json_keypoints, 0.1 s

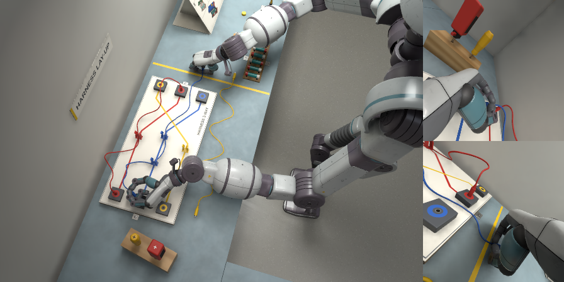R 709 -135 -2, 7 -10 -99, 100 5 6, 0, tips 24 45 132, 28 68 134, 8 54 88. L 810 504 86, 97 4 -26, 9 -98 18, 0, tips 22 -48 133, 28 -65 136, 9 -56 78. Base. Camera 453 852 1495, 8 -41 -91, -96 -27 4
{"right": {"points": [701.6, -123.2, 117.6, 699.5, -135.2, -2.2, 719.4, -134.2, -1.0], "thumb": [24.1, 45.5, 132.1], "index": [28.1, 67.8, 133.8], "middle": [8.4, 54.0, 87.8]}, "left": {"points": [694.4, 498.5, 117.1, 811.3, 494.1, 88.2, 809.4, 513.7, 84.5], "thumb": [21.7, -47.9, 133.4], "index": [27.8, -64.6, 136.5], "middle": [9.0, -55.6, 78.3]}, "base": [0.0, 0.0, 0.000]}

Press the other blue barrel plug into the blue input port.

{"right": {"points": [701.8, -123.0, 116.5, 699.4, -135.2, -3.3, 719.3, -134.2, -2.1], "thumb": [25.6, 56.9, 127.1], "index": [29.6, 56.8, 128.8], "middle": [8.4, 53.9, 83.8]}, "left": {"points": [694.6, 498.5, 116.7, 811.5, 494.1, 87.8, 809.6, 513.7, 84.1], "thumb": [25.2, -57.6, 128.7], "index": [29.4, -54.7, 129.8], "middle": [9.0, -55.8, 79.0]}, "base": [0.1, 0.0, 0.000]}
